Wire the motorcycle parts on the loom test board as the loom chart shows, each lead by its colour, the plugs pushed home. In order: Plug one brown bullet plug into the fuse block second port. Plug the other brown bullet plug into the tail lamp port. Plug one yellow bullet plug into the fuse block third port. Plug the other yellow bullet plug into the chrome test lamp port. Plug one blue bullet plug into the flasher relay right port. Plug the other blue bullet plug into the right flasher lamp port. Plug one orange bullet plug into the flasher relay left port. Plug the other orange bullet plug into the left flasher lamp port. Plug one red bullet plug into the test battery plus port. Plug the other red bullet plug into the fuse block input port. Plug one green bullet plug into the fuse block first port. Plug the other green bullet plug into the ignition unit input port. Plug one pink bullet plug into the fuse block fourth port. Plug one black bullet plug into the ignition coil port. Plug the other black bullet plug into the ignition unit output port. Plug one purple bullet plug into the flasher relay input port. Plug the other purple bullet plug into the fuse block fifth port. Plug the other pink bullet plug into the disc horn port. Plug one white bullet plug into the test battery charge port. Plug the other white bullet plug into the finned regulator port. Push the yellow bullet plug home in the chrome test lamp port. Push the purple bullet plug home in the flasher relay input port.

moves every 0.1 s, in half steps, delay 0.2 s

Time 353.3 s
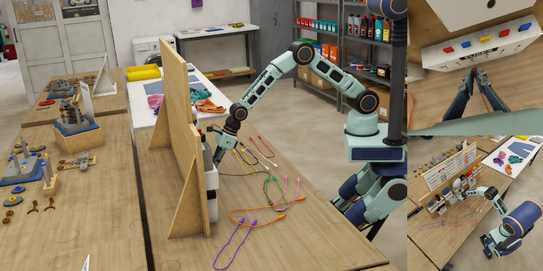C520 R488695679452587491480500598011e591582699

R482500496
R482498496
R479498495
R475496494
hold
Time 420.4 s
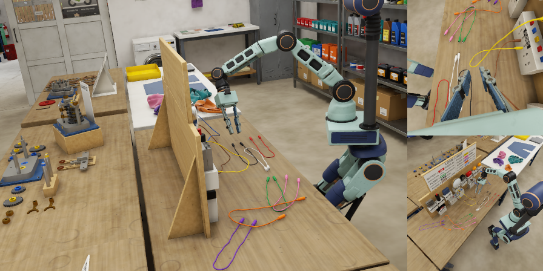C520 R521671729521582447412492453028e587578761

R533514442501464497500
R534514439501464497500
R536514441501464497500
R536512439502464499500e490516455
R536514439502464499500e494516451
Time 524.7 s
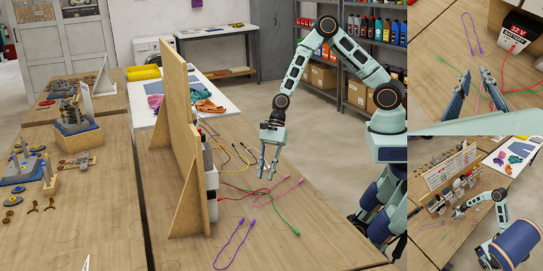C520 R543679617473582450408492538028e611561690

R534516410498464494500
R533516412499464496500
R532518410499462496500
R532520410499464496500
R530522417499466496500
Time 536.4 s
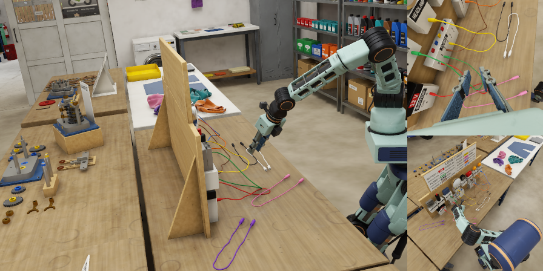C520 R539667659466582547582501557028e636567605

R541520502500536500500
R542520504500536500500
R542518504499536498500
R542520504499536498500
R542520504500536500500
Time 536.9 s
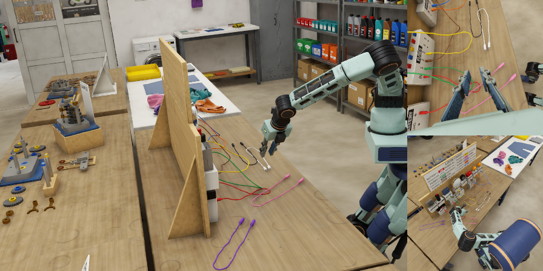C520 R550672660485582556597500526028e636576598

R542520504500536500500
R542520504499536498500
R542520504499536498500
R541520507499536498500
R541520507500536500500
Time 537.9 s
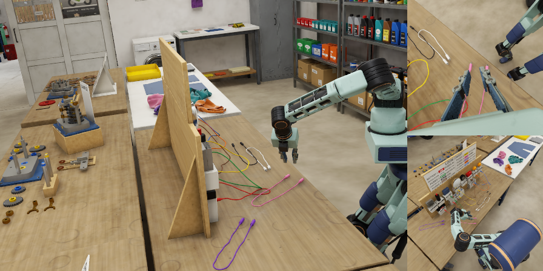C520 R573683663524582552591500458028e628588595

R532524506500526500500
R521526505500518500500
R510526503500510500500
R504516499
hold
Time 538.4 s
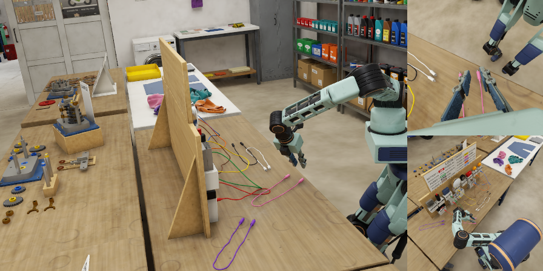C520 R581690665536582545578500438028e624592596

hold
hold
R499518503
R501538502500502500500e488528496
R501548502e484534497
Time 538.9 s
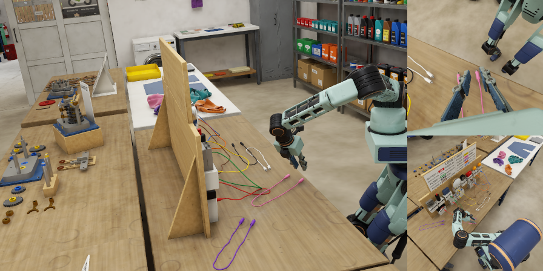C520 R581692665536582545578500438028e623593596

R501548502e485532499
R501542502
R500534500
R500522500
R500512500
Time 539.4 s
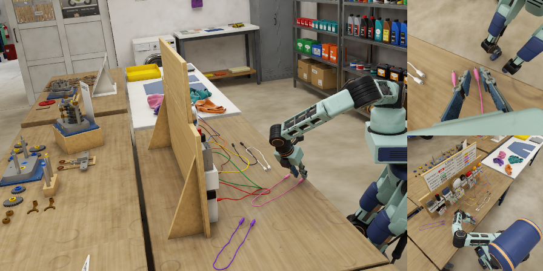C520 R581704665537581545577500437028e620601595

R500506500
hold
hold
R500500500500500500472
hold
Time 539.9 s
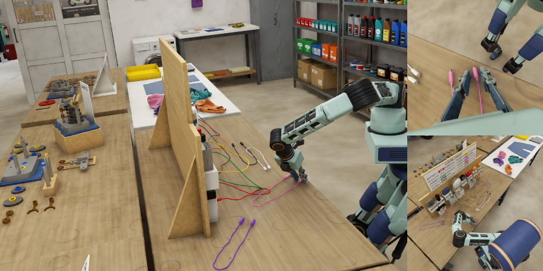C520 R581707665537582545577500437028e619602595

hold
hold
hold
hold
hold
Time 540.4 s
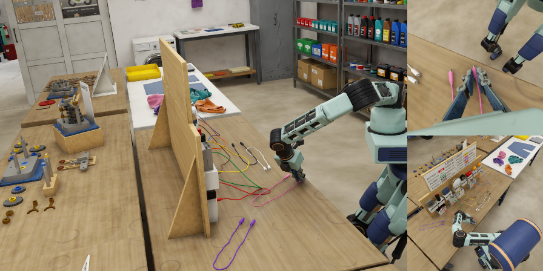C520 R581707665537582545577500437011e619602595

hold
R500480500
R500458500500494500500
R501448497500482500500
R500446500500472500500
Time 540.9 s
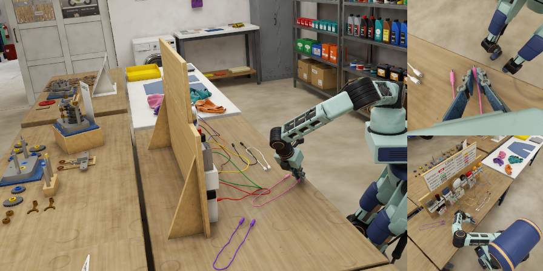C520 R581702665536582545579500438010e621598595

R494446502500468500500
R489450506502466499500
R482456510501464497500
R475460513502464499500
R467464516500464500500
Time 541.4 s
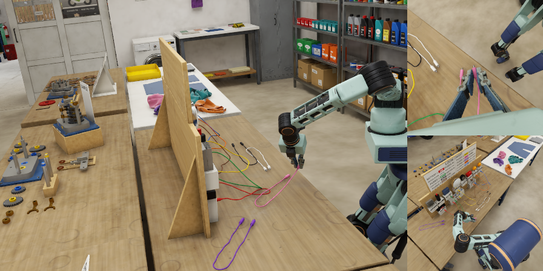C520 R579688666520582554594500465010e632586594

R466470518500464500500e517474505
R463474521500462500500
R459478523503462501500
R459484523501464502500
R457486523500464500500
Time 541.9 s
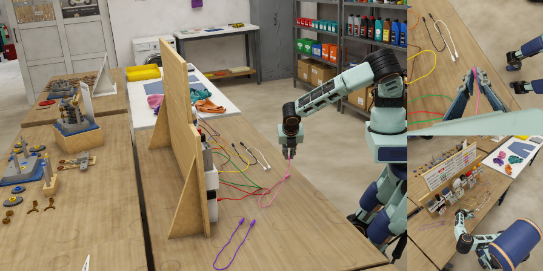C520 R569680672501582557600499500010e636578596

R458488525500464500500
R457490523501464502500
R457492523501462502500
R458492525500464500500
R456494526500464500500
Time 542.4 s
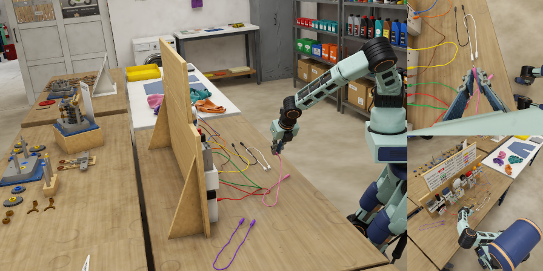C520 R557677678481582554594499534010e634570604

R456494526500464500500
R458496525500464500500
R456496526498464501500
R454496527498462501500
R456496526498462501500
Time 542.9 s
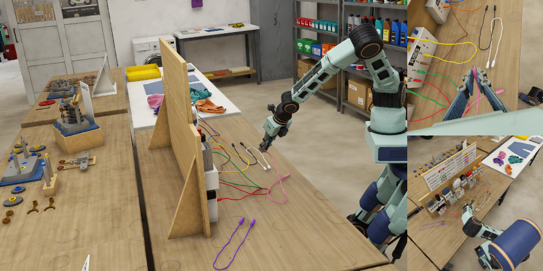C520 R545676685464582545577499564011e627560621

R454496525501464502500
R453496523501464502500
R454496520498464501500
R453496523498462501500
R450498522498462501500
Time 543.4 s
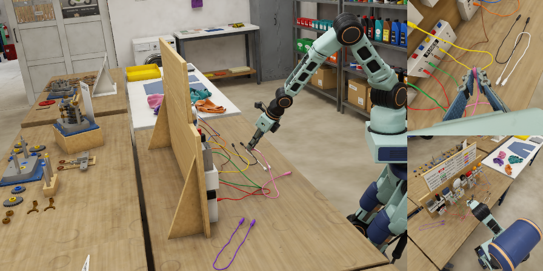C520 R532675692451582530550499586011e620552646

R452502519498462501500
R452504519498462501500
R451508517498462501500
R452514515497464499500
R452518513497464499500
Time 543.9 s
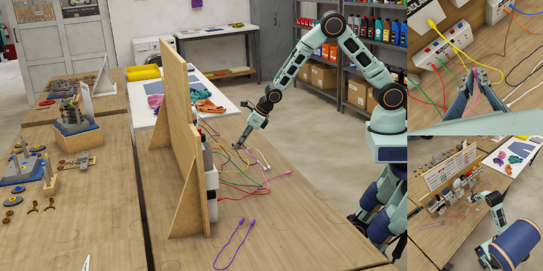C520 R519676697444582511517499599011e616554679

R451522511498462501500
R450528507498464501500
R444542503498470501500
R435556497499478503500
R438562492
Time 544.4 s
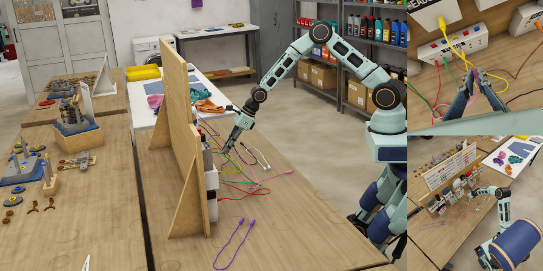C520 R504683700444582492484499599011e612570708

R448556491500498500500
R463542490
R474530492
R488516496
hold
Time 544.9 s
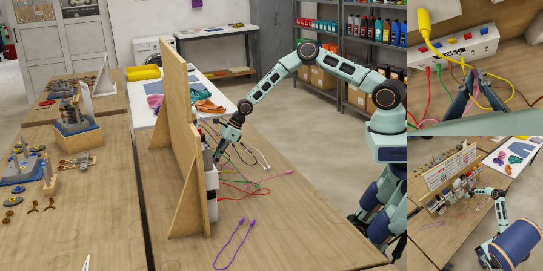C520 R491695698444582489479499598011e602586710

hold
hold
hold
hold
R490502501501500496500
R480500503501500491500
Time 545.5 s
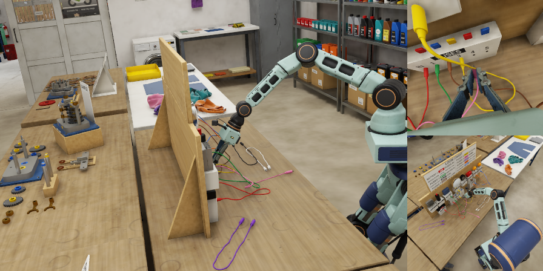C520 R491696698444582489479499598011e601586709

R476502504502500489500
R478500504503502490500
R479500501504502492500
R479500501502500493500
R483502500
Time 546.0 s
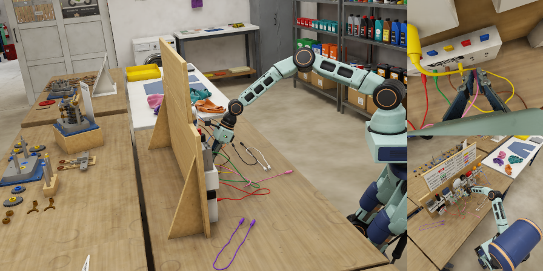C520 R485695698451587491480499598011e596592705

R482502498
R483500495
R482500496
R480498497
R475498496
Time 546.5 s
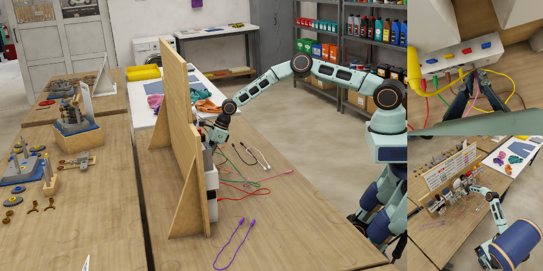C520 R481695698454588491480500598011e593597703

hold
hold
hold
hold
hold
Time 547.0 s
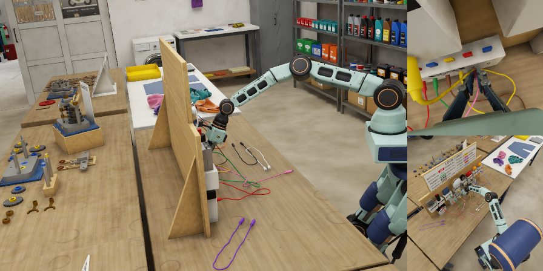C520 R480695698454588491480500598010e592598702

hold
hold
R496498499
R504500501
R507500502
hold
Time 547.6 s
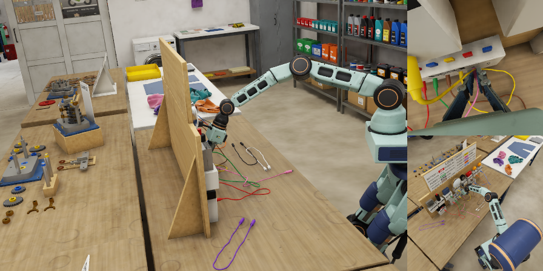C520 R480696698453588491480499598011e593597703

hold
R504500501499500498517
hold
hold
hold
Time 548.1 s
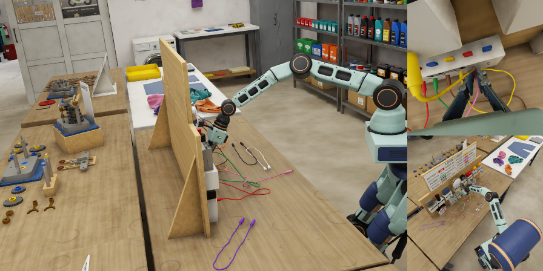C520 R481696698452587491480500598017e593597703

R503498501
R514488504
R528474507
R546452509
R559438511500502500500
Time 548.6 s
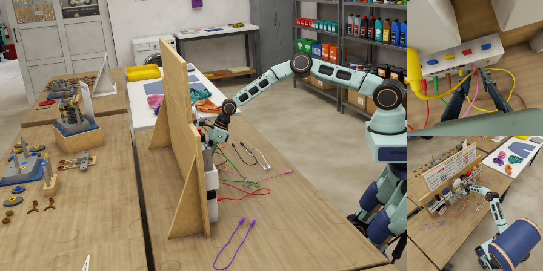C520 R483694698453588491480500598028e596592704

R565432517500506500500
R567436523499512498500
R561446529500522500500
R554460534500530500500
R546474541500534500500
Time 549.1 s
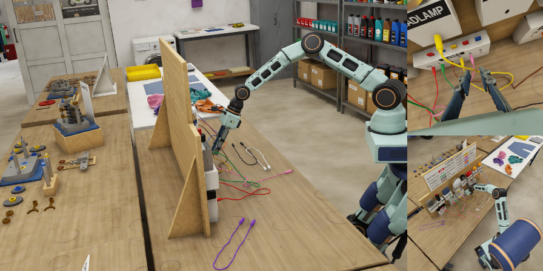C520 R499677703451587495487499599028e610570705

R543484549500536500500
R538494553500536500500
R531500559501536502500
R526506563501536502500
R521510565501536502500
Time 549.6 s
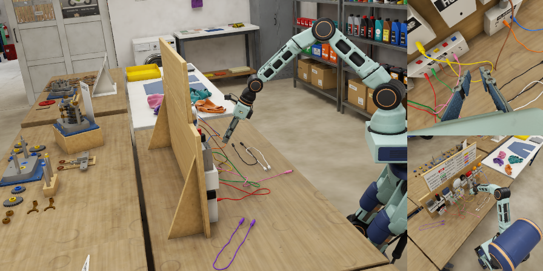C520 R511672716450586511520499598028e616559695

R516514564503536501500
R512514566503536501500
R508514565503536501500
R506516566503536501500
R506516566503536501500e470528487
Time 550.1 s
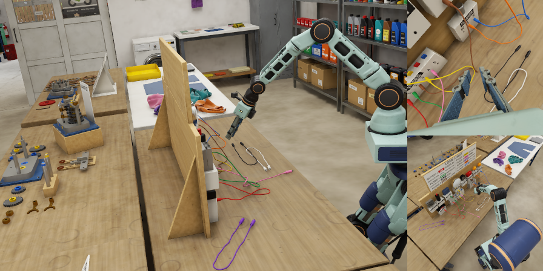C520 R516675734455585527552500586028e610561688

R506514566503536501500e469530492
R506514566503534501500e466534489
R504516564503534501500
R504516566503536501500
R504516566503536501500
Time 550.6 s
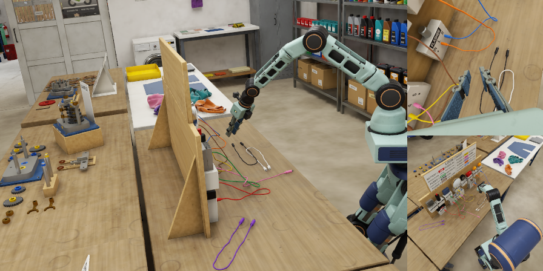C520 R517679752466584542577499563028e601570686

R504516566503534501500
R504518566504534501500
R504520566504536501500
R503522563504534501500
R503522558503530501500
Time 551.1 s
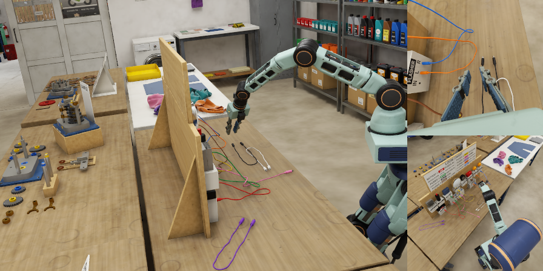C520 R518684771482583553594499534028e593586689

R505524549503524501500
R502524531503516501500
R500524513
R501514504
hold
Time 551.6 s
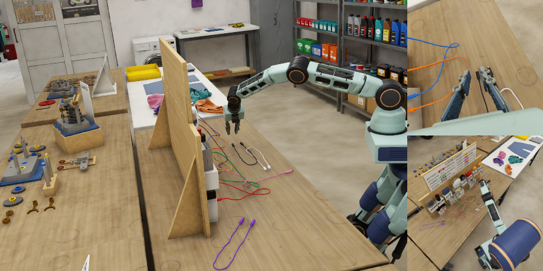C520 R519690783494582557599499512028e589600695

hold
hold
R498518501
R498538501
R500550500
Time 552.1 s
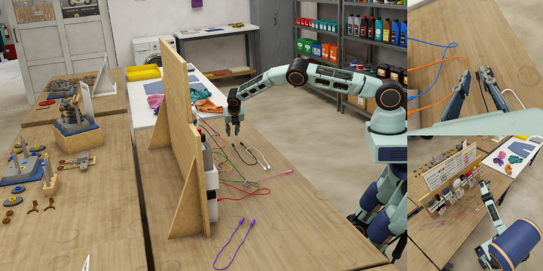C520 R519692783494582557599499512028e588602695

R500548500
R500542500
R500534500
R500522500
R500512500
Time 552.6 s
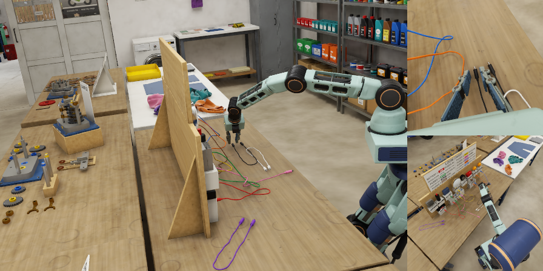C520 R519704783494582557599499512028e587610695

R500506500
hold
hold
R500500500500500500472
hold
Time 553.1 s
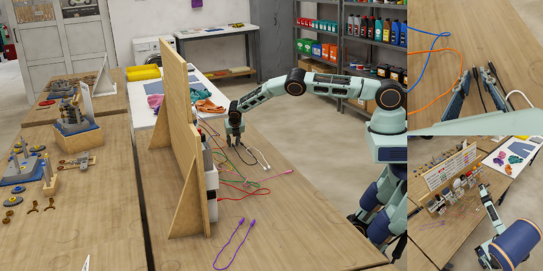C520 R519707783494582557599499512028e587611696

hold
hold
hold
hold
hold
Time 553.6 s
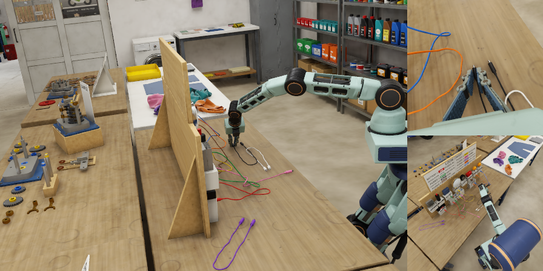C520 R519707783494582557599499512011e587611696

hold
R500480500
R501456497500496500500
R503430490503490501500
R509414482504484501500
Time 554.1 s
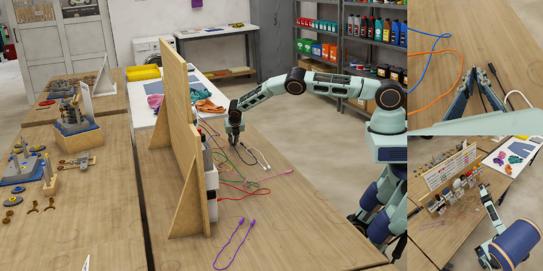C520 R519702783493582557599499513011e587607695

R512406473506480500500
R515404463506478500500
R516406456504476501500
R518408454504476501500
R519410453506476500500
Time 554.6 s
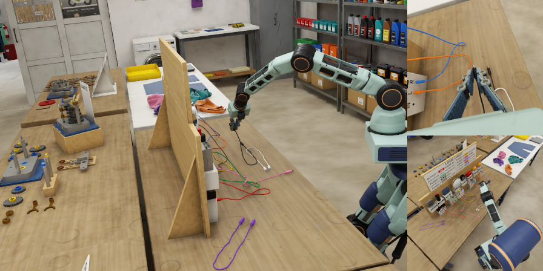C520 R522677775480578559594500533011e595579684

R518408449507476502500
R518410449505476502500
R517410452505476502500
R514408455505476502500
R513404457505476502500
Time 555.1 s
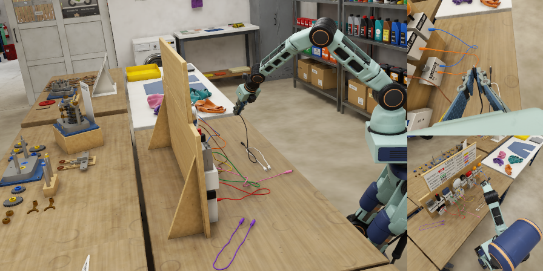C520 R528652761464574557584500554011e613556674

R510402463503476503500
R506400468503474503500
R503396473503474503500
R503394478504474505500
R498396484504474505500
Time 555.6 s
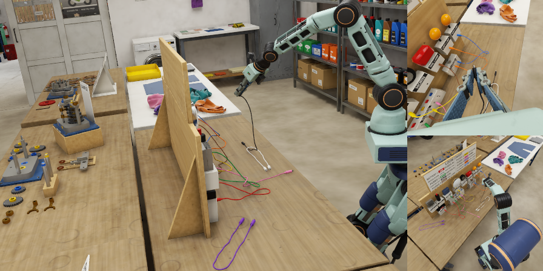C520 R530625751449570549569499573011e636542675

R496396489504476505500
R493394492504474505500
R492394494504474505500
R491392499503474508500
R491394499503474508500
